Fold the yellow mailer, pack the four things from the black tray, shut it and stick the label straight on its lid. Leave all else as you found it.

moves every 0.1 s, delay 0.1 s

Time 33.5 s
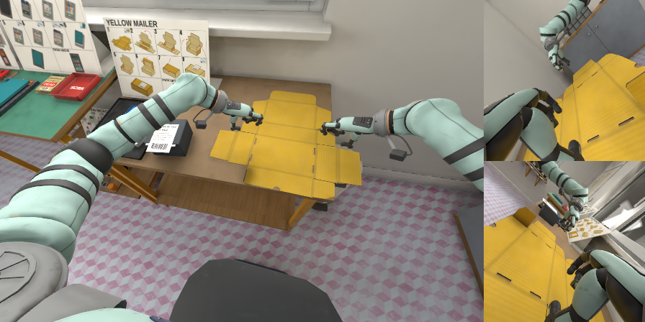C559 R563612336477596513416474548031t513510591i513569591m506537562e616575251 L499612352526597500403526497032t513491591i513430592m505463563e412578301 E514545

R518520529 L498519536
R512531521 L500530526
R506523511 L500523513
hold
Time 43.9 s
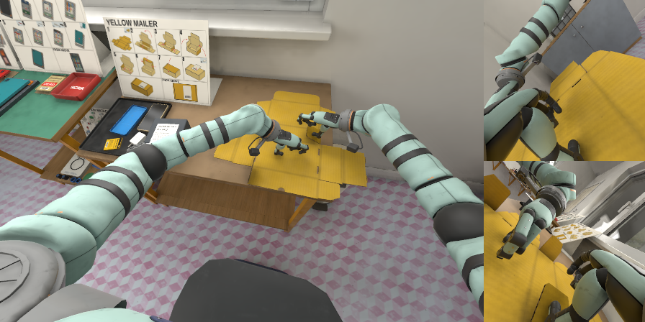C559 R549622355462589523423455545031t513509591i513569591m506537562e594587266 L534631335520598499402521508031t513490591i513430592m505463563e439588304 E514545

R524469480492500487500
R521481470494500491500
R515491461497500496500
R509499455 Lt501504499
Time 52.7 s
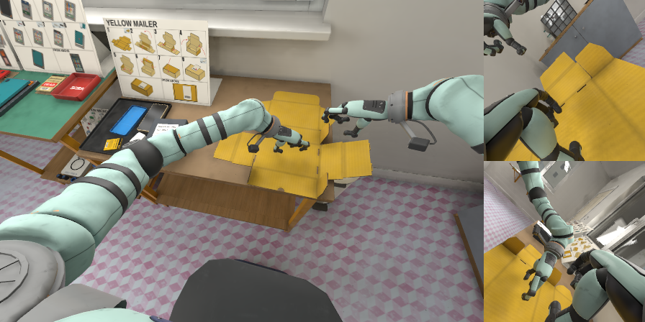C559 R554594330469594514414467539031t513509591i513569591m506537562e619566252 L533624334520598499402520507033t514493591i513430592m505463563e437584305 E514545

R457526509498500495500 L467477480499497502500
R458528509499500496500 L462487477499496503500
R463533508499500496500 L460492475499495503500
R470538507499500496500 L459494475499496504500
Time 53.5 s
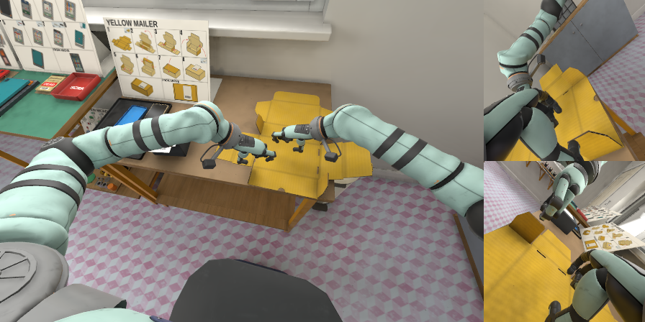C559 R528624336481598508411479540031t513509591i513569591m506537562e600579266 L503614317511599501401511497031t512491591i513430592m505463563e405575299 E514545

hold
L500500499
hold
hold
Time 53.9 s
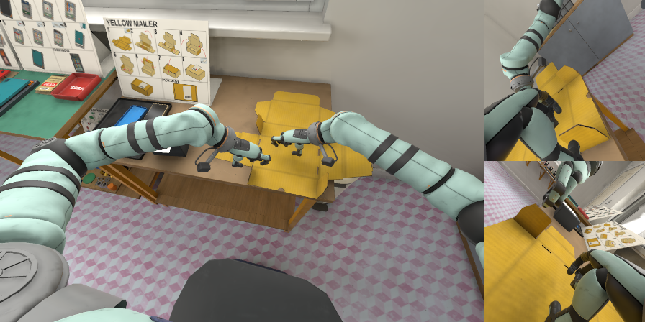C559 R528627336481598509411479540031t513509591i513569591m506537562e599581266 L501615316509600500400509497031t513491591i513430592m505463563e403574298 E514545

R501499498
hold
hold
R500498499
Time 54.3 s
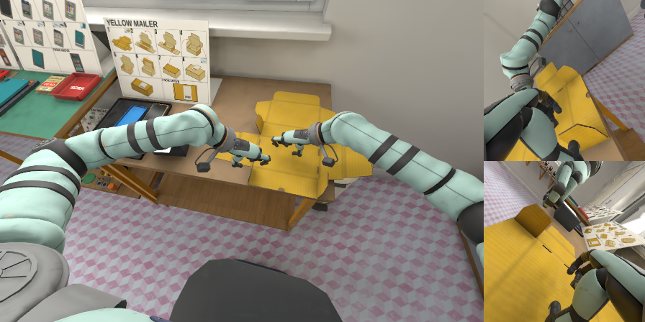C559 R528627336481598509411479540031t513509591i513569591m506537562e599581266 L501615316509600500400509498031t513491591i513430592m505463563e403574298 E514545

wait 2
L486500515500502497500
L471500532500504494500
L466499539500504493500
L467500539500504493500
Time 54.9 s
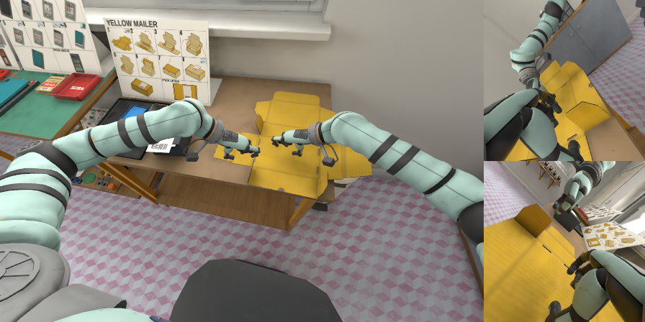C559 R528627336481598509411479540031t513509591i513569591m506537562e599581266 L493615325515599499401515501031t513491591i513430592m505463563e399573296 E514545

L468504538500504493500
L471509537501504493500
L478520536501502493500
R500499499 L485529531500501493500
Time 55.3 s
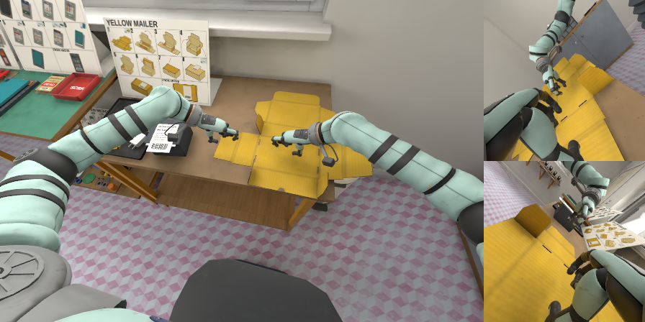C559 R529627336481598509411479540031t513509591i513569591m506537562e600581266 L480619342526597498404526507031t513491591i513430592m505463563e397575293 E514545

R500505499 L492527517500500496500
R500511499 L498520505
R500511498 L501514499
R501509498 L502509498
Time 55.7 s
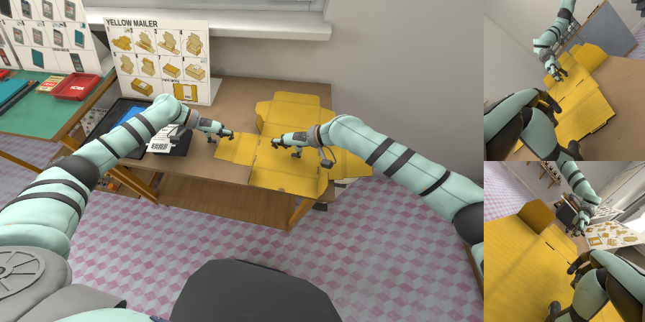C559 R528630336481598508411479540031t513509591i513569591m506537562e599582265 L477630349531595497405531507031t513491591i513430592m505463563e404583293 E514545

L504504497
L507502497500500499500
R500503500 L509502498
L509501498
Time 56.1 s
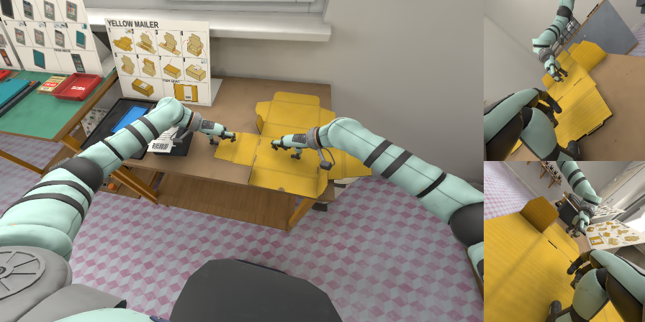C558 R529632337482598509411480540030t512510591i513569591m506537562e598583266 L478631350532595498406532507031t512491591i513430592m505463563e405585294 E514545

Rt501498500 L507498497
L506493497
L505487498t501498499
L506481498500500499500
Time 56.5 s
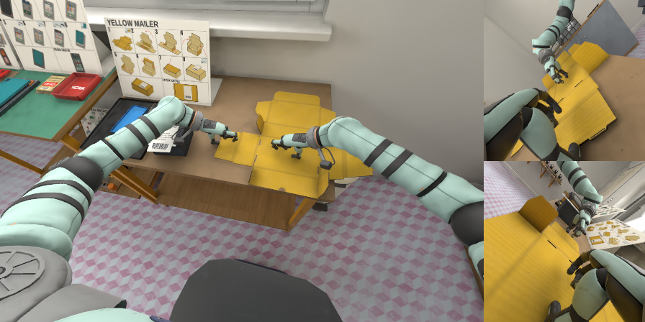C559 R529631337482598508411480540031t513509591i513569591m506537562e598583266 L480629349532595498405532507034t511493592i513430592m505463563e405584294 E514545

Rt500499500 L509476497500500498500t502497499
L510473497499500497500t502497499
L510472497t501500500
L513472496500500497500t500501500
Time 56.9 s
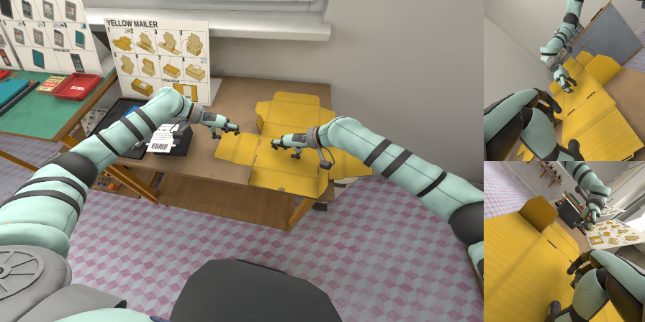C558 R529631337482598509411480540031t513510591i513569591m506537562e598583266 L483619348534594497406534507031t513490591i513430592m505463563e403581295 E514545

L516473495500500496500t499501500
L518475495500500496500
L520478494500500496500
L523480493499500497500
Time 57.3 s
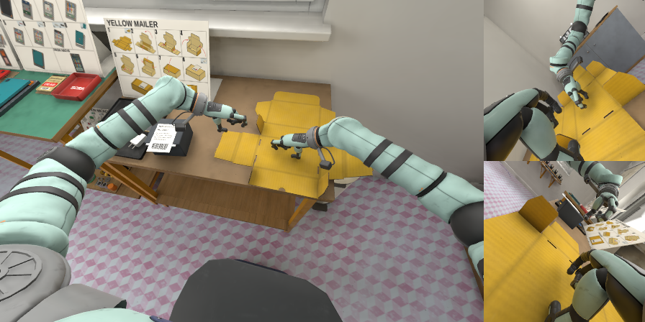C558 R529631337482598509411480540031t513509591i513569591m506537562e598583266 L490608346539592498408539507031t513491591i513430592m505463563e404578297 E514545

L525484493499500497500
L526486493500500496500e511500507
Rt500498500 L526489493500500495500e512502506
L524490493500500495500
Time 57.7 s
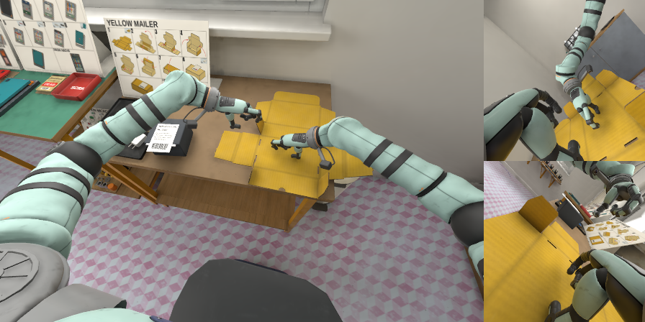C558 R529631337482598509411480540031t513509591i513569591m506537562e598583266 L501602343544590497410544507031t513491591i513430592m505463563e407577300 E514545

L513483496500500499500
R500500498 L501476501500500503500
R500483499 L500481510500497506500
R502464500e511480505 L503491518500495508500
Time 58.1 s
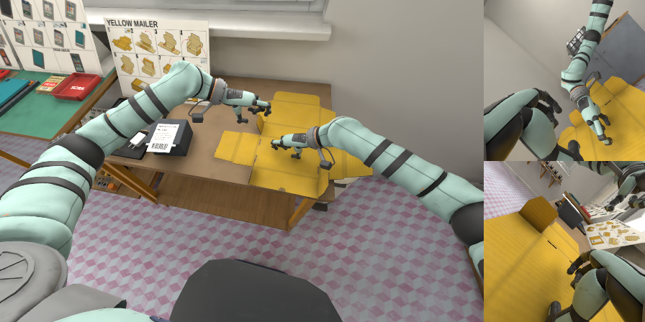C559 R528630336482598508411480540031t512509591i513569591m506537562e598583266 L506594343543590497410543506031t513491591i513430592m505463563e410575302 E514545

R511457501500501501500t500501500 L504496521501494509500
R521460504500503502500t500501500 L505499520501494508500
R531468508501504502500 L506506521501496506500
R537476510501504502500 L507512523501498505500
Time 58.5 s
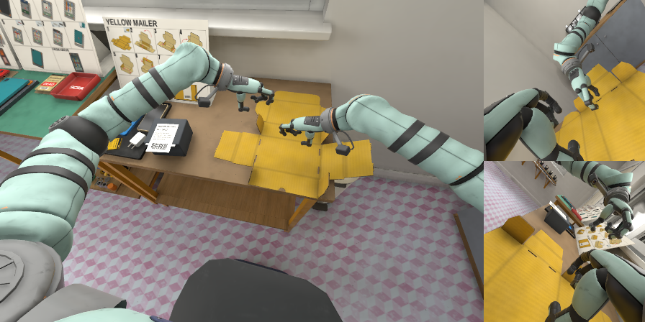C559 R535613338480598510412478543031t513509591i513569591m506537562e604573266 L507594352532595500405532498031t513491591i513430592m505463563e415568307 E514545

R540480513501505503500 L506516523500499504500
R541483515501505502500 L506519520500499503500
R539491517501503501500 L505524515
R536501520 L503527510501500501500
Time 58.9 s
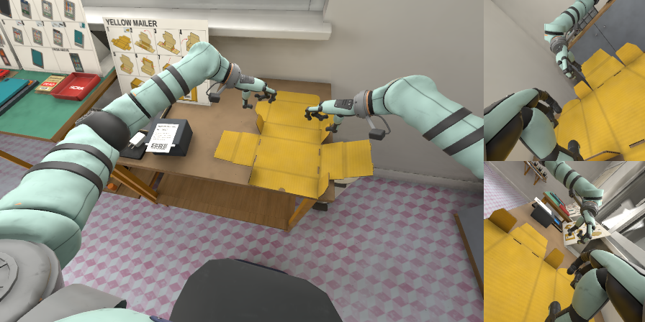C559 R552605345478597513416475548031t513509591i513569591m506537562e610569262 L510602362527596500404527497031t513491591i513430592m505463563e425569310 E514545

R526518516 L502529504
R515530510 L501527500
R506521504 L500516498
R501506500 L500504498
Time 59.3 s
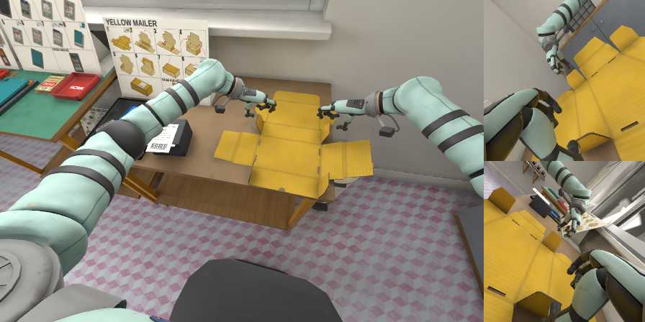C559 R563614351477597513416474548031t513509591i513569591m506537562e606573264 L511615364526597500403526497031t513491591i513430592m505463563e431574309 E514545

hold
hold
hold
hold
R499499499
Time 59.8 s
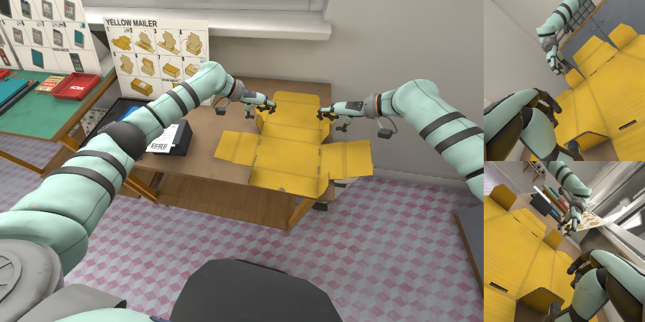C559 R563615351478597513416474548031t513509591i513569591m506537562e605574265 L511615364526597500404526497031t513491591i513430592m505463563e431575309 E514545

R499499499 L499498499
hold
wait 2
R497510500 L504510498
R493520501 L509520497
